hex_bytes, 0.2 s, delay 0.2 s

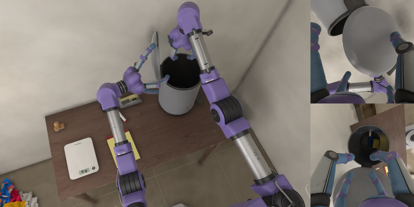R 151 923 778, 3 98 17, -67 15 -73, 70, tips 0 -45 179, 45 0 179, 0 44 178, -59 0 186. L 29 938 672, 83 7 56, -55 26 79, 165, tips 0 115 177, 140 0 161, 0 -70 179, -140 0 161. Camera 1434, 2 89 46, 100 -2 0

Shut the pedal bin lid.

7A58895F98D87D37FFA4B8008008008008008008008008008108007F285A7BA6137E07F780A1C7800800800800800800800800800800800800
